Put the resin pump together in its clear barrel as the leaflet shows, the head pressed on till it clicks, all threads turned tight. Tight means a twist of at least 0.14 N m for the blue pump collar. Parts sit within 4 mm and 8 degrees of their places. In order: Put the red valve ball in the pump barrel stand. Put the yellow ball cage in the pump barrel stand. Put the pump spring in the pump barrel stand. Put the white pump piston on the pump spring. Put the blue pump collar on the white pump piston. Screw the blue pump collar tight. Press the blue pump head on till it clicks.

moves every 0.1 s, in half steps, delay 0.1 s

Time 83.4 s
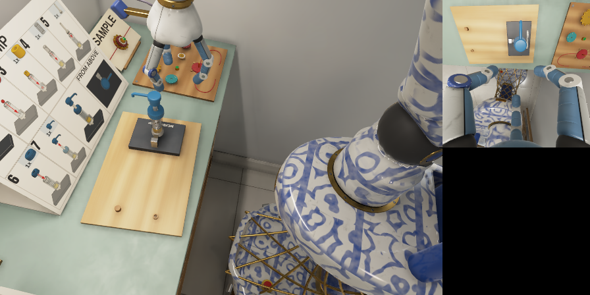C555 R489600361500600500559500581070t500457647i537521646m463521647e556512322

hold
hold
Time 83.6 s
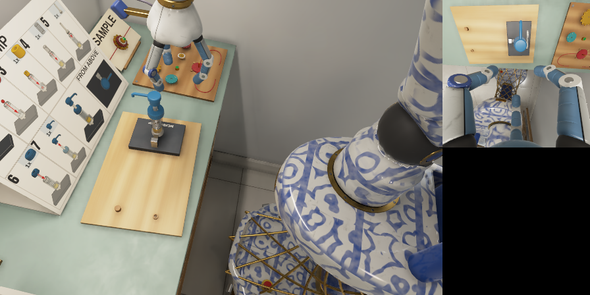C555 R489600361500600500559500581070t500457647i537521646m463521647e556512322

done
